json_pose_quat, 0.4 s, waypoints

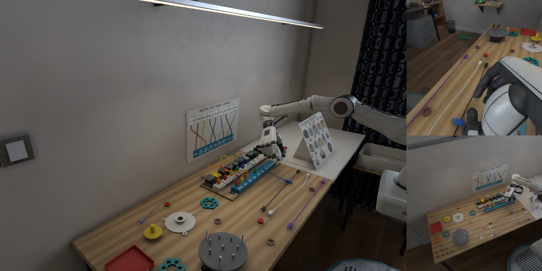R 626 37 135, -55 -4 -83, -6 100 -1, 12, tips 24 43 155, 25 91 156, 9 62 105, -14 57 94, -30 56 85. Base. Camera 241 1260 717, 57 -75 -35, -80 -61 1
{"arm": {"position": [0.626, 0.037, 0.135], "rotation": [0.290, 0.026, -0.957, 0.014], "gripper": 0.012, "thumb": [0.024, 0.043, 0.155], "index": [0.025, 0.091, 0.156], "middle": [0.009, 0.062, 0.105], "ring": [-0.014, 0.057, 0.094], "little": [-0.030, 0.056, 0.085]}, "base": [0.000, 0.000, 0.000]}

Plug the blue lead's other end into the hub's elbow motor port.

{"arm": {"position": [0.608, 0.036, 0.038], "rotation": [0.285, 0.031, -0.958, 0.011]}}
